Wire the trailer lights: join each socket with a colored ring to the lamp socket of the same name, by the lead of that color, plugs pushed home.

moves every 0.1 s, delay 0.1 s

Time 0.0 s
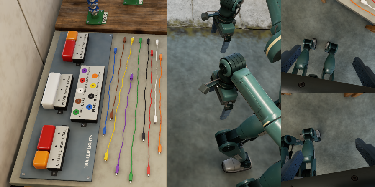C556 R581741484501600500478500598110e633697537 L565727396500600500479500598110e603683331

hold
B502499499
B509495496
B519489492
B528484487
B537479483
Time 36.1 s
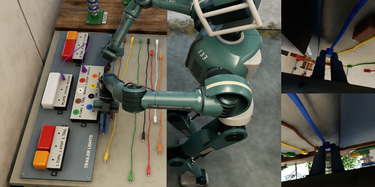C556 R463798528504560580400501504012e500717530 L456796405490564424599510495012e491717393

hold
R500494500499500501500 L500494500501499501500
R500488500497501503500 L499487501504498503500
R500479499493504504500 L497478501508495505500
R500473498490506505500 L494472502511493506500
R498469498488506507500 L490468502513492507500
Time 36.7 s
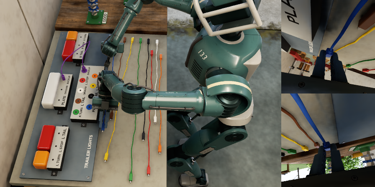C556 R463792528504566575400497507012e501713533 L455790405490569428599516501012e491713390

R498469499488507508500 L488468503514491508500e505474478
R497468499487507508500 L486469503515491508500
R497469498486507508500e516480521 L485471504515491508500
R496472497486507508500 L482475506515491508500
R495476496487507508500 L478479508515491509500
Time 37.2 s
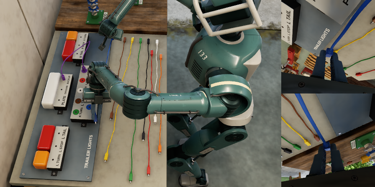C556 R461776527501582557403486522012e508703545 L449774407489584447594526522012e493702378

R494481495487507507500 L475482510515491509500
R494484493486507507500 L473484511515491509500
R493485492486507508500 L472484512515491508500
R492485492487507508500 L472485512515491508500
R492486492487507508500 L472485512515491509500e500498500
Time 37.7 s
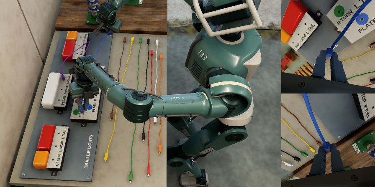C556 R458766524495593536409481538012e515699553 L435764413483593469584530545012e494700375

R493486492486507508500 L473486512515491509500
R493486492486507508500 L474488515515491509500
R493487492486507508500 L476493517515491509500
R493491490486507508500 L477499520515491509500
R493496487486507508500 L479503522515491509500
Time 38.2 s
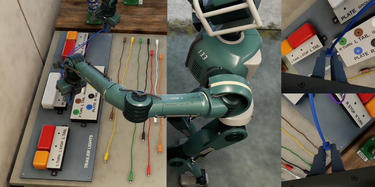C556 R454760520485598513418480554012e520699559 L422759420471595491570528566012e494701375

R493501485487507508500 L481505523515492509500
R494503485487508508500 L481505523515492509500
R494504484486507508500e507505507 L480504523515491509500
R494504484486507508500 L481505523515491509500
R494504484486507508500 L482507521514491508500e498508507
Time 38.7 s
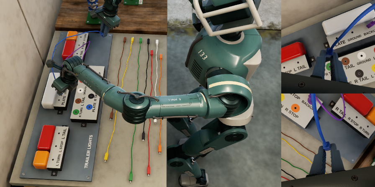C556 R451760512472596492429484569012e524702564 L411761432456589510555517582012e493706377

R494504484486507508500 L484512519513492507500
R494504485486507508500 L487520514511493507500
R494503486487507508500 L491530509510495506500
R495502489487507507500 L494536504508496505500
R497501492488506507500 L497536502507496504500
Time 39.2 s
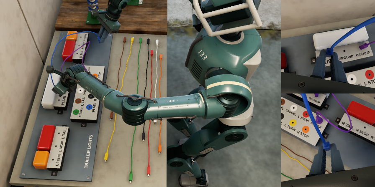C556 R448763504456586475441493580012e528707567 L404771440444580522543504590012e492714380

R498501496491504506500 L498529502505497503500
R499500498494503504500 L499519501503498502500
L500509501
hold
L500500500
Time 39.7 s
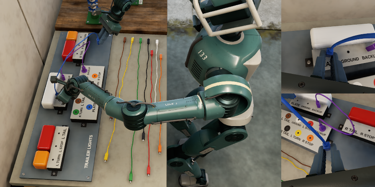C556 R447763502449580468446499584012e531710570 L404782441440576525539500592012e492722379

hold
hold
hold
hold
hold
